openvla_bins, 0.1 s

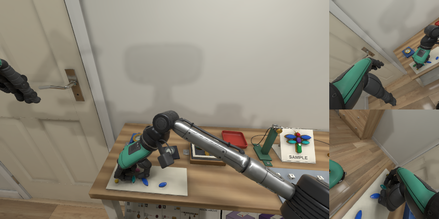R -92 213 464, 2 85 53, -99 10 -12, 7, tips 17 31 107, 18 63 108, 7 44 74, -10 40 66, -21 39 59. L -277 6 261, 1 85 52, -7 52 -85, 96, tips 15 12 123, 21 -106 124, 4 -106 125, -13 -107 122, -28 -104 102. Base. Camera 435, -1 -85 -52

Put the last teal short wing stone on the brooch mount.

128 129 129 128 128 128 18 128 129 128 128 127 128 128 128 128 128 128 128 128 128 128 128 128 128 128 128 128 255 128 128 128 128 128 128 128 128 128 128 128 128 128 128 128 128 128 128
